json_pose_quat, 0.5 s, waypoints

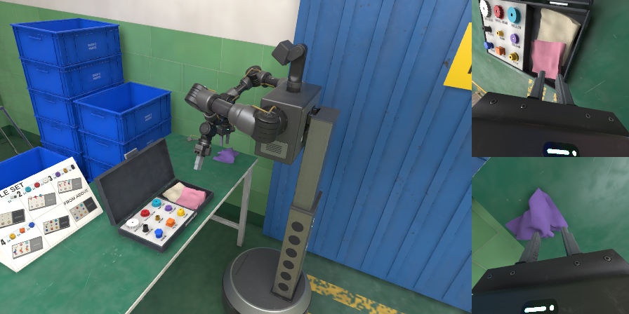R 499 -268 922, 0 0 -100, 30 95 0, 42. L 455 125 958, -1 50 -87, 2 -87 -50, 22. Base. Camera -281 1333 1845, 34 -80 -50, -90 -44 8
{"right": {"position": [0.499, -0.268, 0.922], "rotation": [0.000, -0.154, -0.988, 0.000], "gripper": 0.042}, "left": {"position": [0.455, 0.125, 0.958], "rotation": [0.259, -0.966, -0.010, 0.003], "gripper": 0.022}, "base": [0.000, 0.000, 0.000]}

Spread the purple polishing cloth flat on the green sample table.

{"right": {"position": [0.511, -0.260, 0.917], "rotation": [-0.003, 0.023, -1.000, 0.000], "gripper": 0.036}}
